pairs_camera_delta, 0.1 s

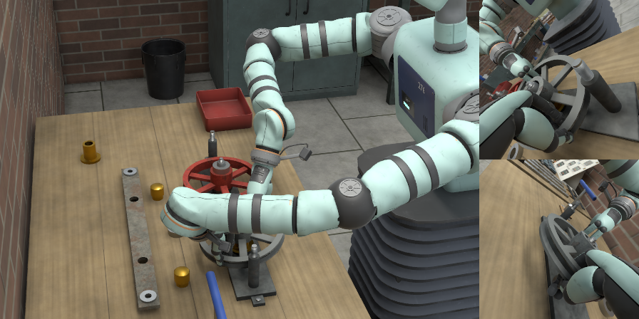R 44 125 1546, 2 85 52, -47 47 -75, 0, tips 12 54 94, 17 34 98, 4 38 100. L -34 197 1416, 2 85 53, -46 48 -74, 5, tips 13 -30 104, 18 -46 105, 2 -48 104. Base. Camera 970, 0 -85 -53

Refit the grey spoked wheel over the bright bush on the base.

R: position x=-2 y=+0 z=-2 rotation rx=+0.1 ry=-0.2 rz=-0.1 thumb thumb_x=+2 thumb_y=+5 thumb_z=-4 index index_x=-1 index_y=-4 index_z=-2 middle middle_x=+0 middle_y=-1 middle_z=-1 | L: position x=-1 y=+5 z=+0 rotation rx=-0.7 ry=-0.3 rz=-0.2 grip=-5 thumb thumb_x=+8 thumb_y=-46 thumb_z=-35 index index_x=-2 index_y=+31 index_z=-20 middle middle_x=+2 middle_y=+17 middle_z=-10 | base forward=+0 left=+0 turn_left=+0.0
